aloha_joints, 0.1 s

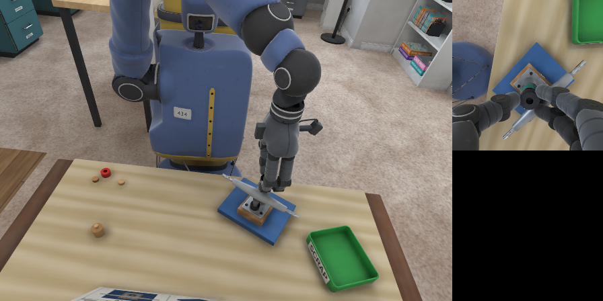R joints 167 -8 -137 102 -7 64 -149, 569 194 139, -1 0 -100, 99 11 -1, 20, tips 0 -22 177, 15 21 178, -15 21 178. Torso joints 225. Camera 1000 58 625, -72 6 -69, 0 100 8
[2.916, -0.133, -2.392, 1.781, -0.126, 1.112, -2.605, 0.13, 0.000, -0.022, 0.177, 0.015, 0.021, 0.178, -0.015, 0.021, 0.178, 0.225]

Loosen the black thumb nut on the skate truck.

[2.879, -0.101, -2.321, 1.776, -0.288, 1.106, -2.396, 0.18, 0.000, -0.025, 0.176, 0.015, 0.024, 0.178, -0.015, 0.024, 0.178, 0.225]
